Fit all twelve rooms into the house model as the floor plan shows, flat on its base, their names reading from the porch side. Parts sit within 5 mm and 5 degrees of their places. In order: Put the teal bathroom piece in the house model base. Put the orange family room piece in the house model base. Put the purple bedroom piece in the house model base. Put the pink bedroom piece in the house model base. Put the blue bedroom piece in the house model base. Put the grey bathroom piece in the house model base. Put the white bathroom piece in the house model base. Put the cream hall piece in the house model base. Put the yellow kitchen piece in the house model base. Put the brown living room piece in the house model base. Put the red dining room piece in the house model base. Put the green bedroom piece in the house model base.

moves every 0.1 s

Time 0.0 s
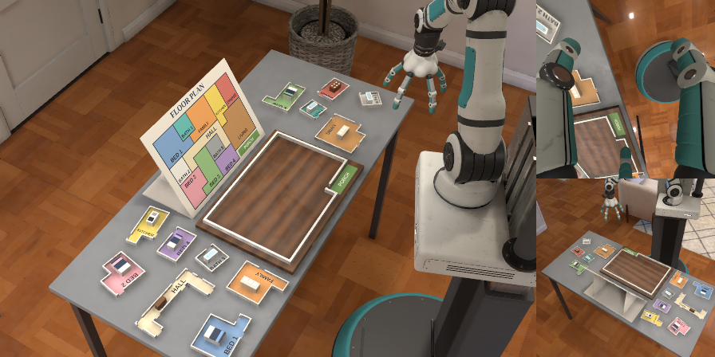C549 R608818618500600500483500401158t500410647i585472647m553573647r447573647l415472647e613688542

R500499499
Ri502499499l498499499
Ri510497495l490497495
Ri519494489l481494489
Ri518494489l482494489
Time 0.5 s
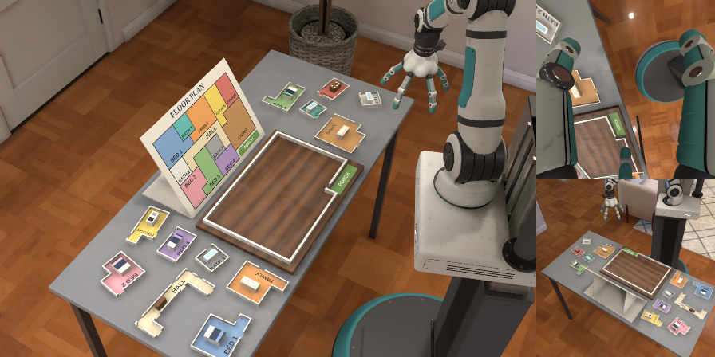C549 R608818618500600500483500401158t500410647i594469643m553573647r447573647l406469643e613688542

Ri516495489l484495489
Ri512496490l488496490
Ri507498494l493498494
Ri505499496l495499496
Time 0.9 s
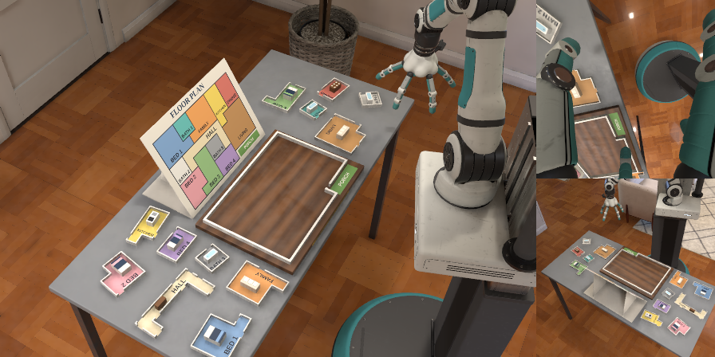C549 R608818618500600500483500401158t500410647i611464630m553573647r447573647l389464630e613688542

hold
R499500500t500504500m498497500r502497500
R498500500500502500500t500507500m496494500r504494500
R492501504500507500500t500510500m494492500r506492500
R485502509500513500500t500510500m494491500r506491500
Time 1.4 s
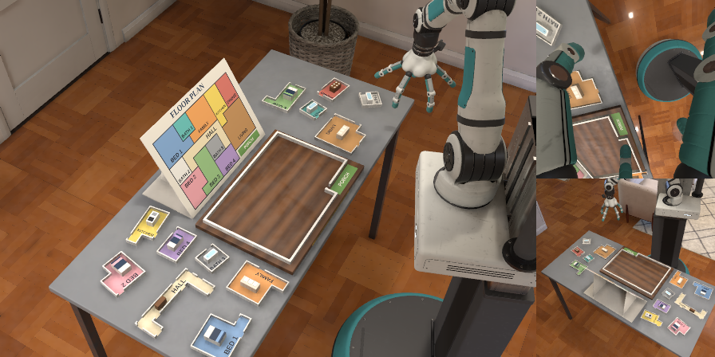C549 R607818619500600500479500402150t500417647i613464629m549567647r451567647l387464629e612688543

R475504515500520500500t500509500m494491500r506491500
R467506520500528500500t500507500m494491500r506491500
R461507523500533500500t500505500m493491500r507491500
R459508525501534500500t500505500m493491500r507491500
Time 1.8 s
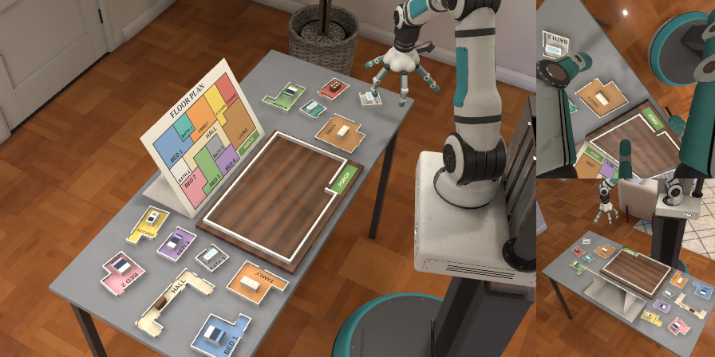C549 R593821628500600499443500418125t500427647i613464629m541556647r459556647l387464629e607693551

R459508525501535500500t500506500m493491500r507491500
R459507525501536500500t500507500m493491500r507491500
R459507525500536501500t500508500m493491500r507491500
R459507525500535501500t500509500m493491500r507491500
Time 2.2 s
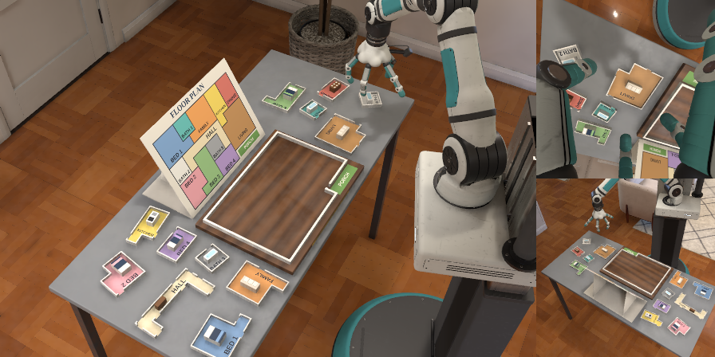C549 R578824638501600500412501453106t500434647i613464629m534547647r466547647l387464629e598703560

R459508525501535500500t500509500m493490500r507490500
R459507525501536500500t500509500m493490500r507490500
R459507524501536501500t500508500m493490500r507490500
R459507525501535501500t500509500m493490500r507490500
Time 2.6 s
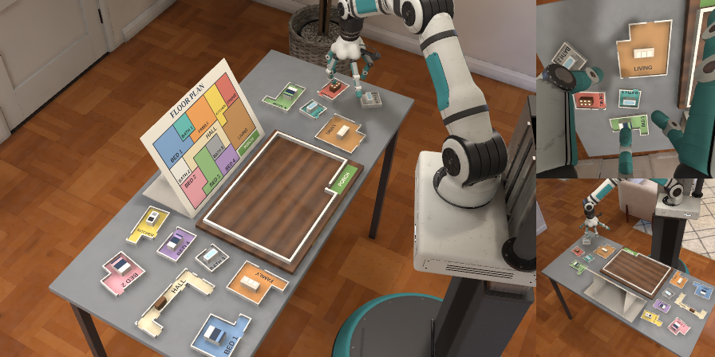C549 R559828649501600499400501505080t500445647i613464629m526536647r474536647l387464629e589715568

R460507525501535501500t500510500m493490500r507490500
R462507524501534500500t500511500m493490500r507490500
R467506520500529500500t500511499m493490499r507490499
R474504515501523501500t500511499m496495499r504495499
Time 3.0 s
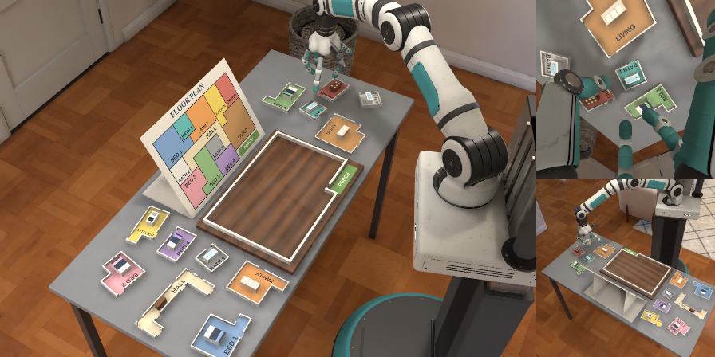C549 R542831660501600499415501553054t500457647i613464629m518525647r482525647l387464629e581733575

R484502510501515501500t500512500m496495500r504495500
R493500504501507501500t500512500m498497500r502497500
R498499501t500511500
Rt500503498i499500501m497496498r503496498l501500501
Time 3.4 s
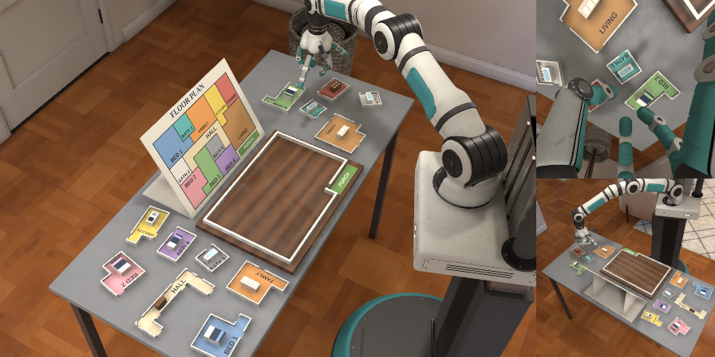C549 R536833665500600500427500568033t500473647i613464629m514519647r486519647l387464629e578740577

R501499499500500500500t500509495i495501504m494491495r506491495l505501504
R501499499t500502500i500499500m500500501r500500501l500499500
Rt500501500i500499500m500499500r500499500l500499500
Rt500505498i497501502m497496498r503496498l503501502
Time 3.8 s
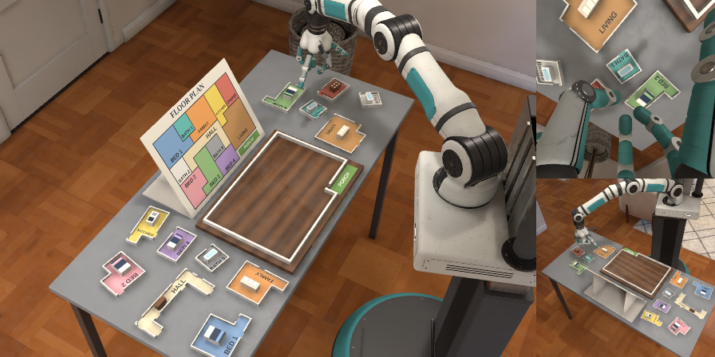C549 R536833665500600500427500568025t500477645i612463630m512516646r488516646l388463630e578740577

Rt500498502i501500499m502503501r498503501l499500499
R501498498t500497502i501500499m501502501r499502501l499500499
R502497498t500501500i500501500m499500500r500500499l500501500
R502497498t500500501i501500499m502503501r498503501l499500499
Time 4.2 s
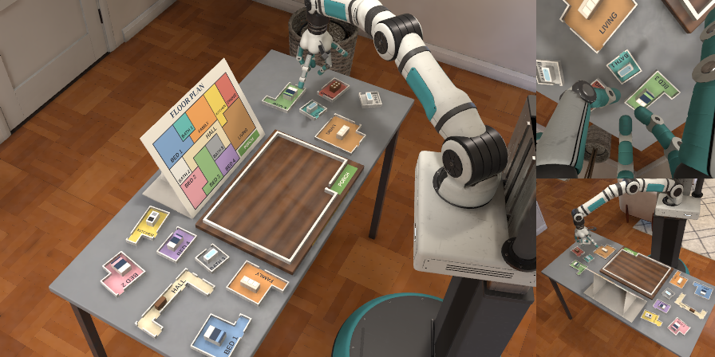C549 R536832664500600500427500568026t500476646i612464630m512516646r488516646l388464630e578740577

Rt500501501
Ri502499498l498499498
hold
hold
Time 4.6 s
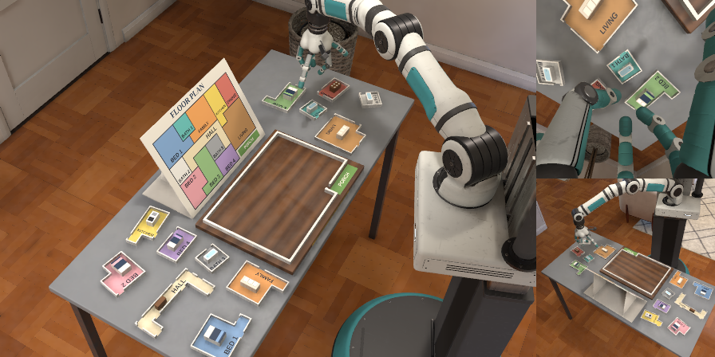C549 R536832664500600500427500568029t500477647i612464629m513518646r487518646l388464629e579739577

R501503498e500505500
R501510498e500512500
R500517499e500520500
R500522499e500523501
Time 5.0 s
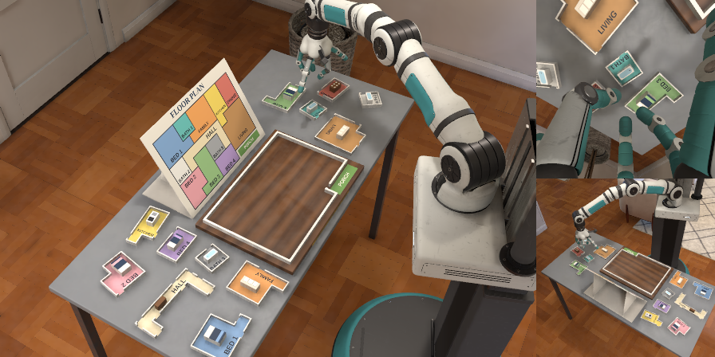C549 R536838664500600500427500568029t500477647i613464629m513518646r487518646l387464629e578744577

R501524499e500523501
R501521499e500521501
R501516499e500519500
R501517499e500519500
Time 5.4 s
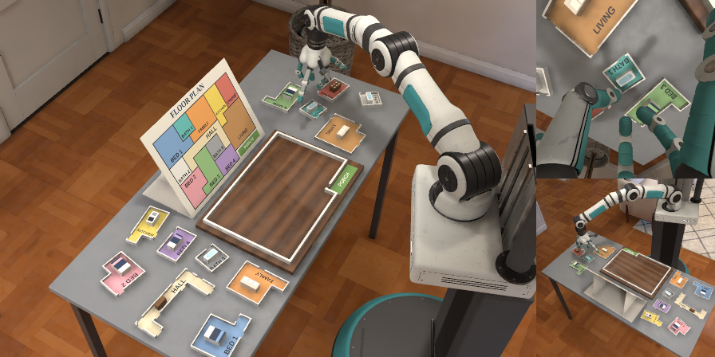C549 R536847664500600500427500568029t500477647i613464629m513518646r487518646l387464629e578753577

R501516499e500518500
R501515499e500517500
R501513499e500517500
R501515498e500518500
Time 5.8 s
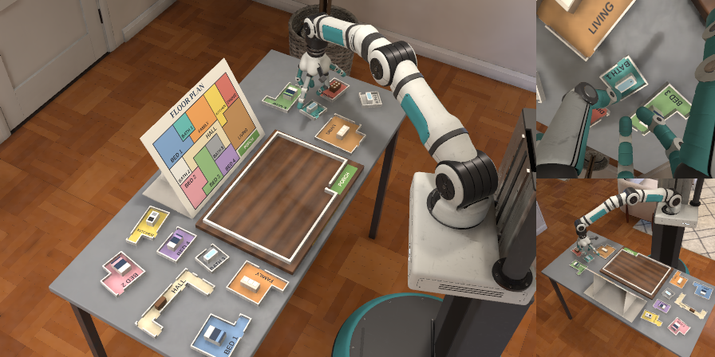C549 R536855664500600500427500568029t500477647i613464629m513518646r487518646l387464629e578760577

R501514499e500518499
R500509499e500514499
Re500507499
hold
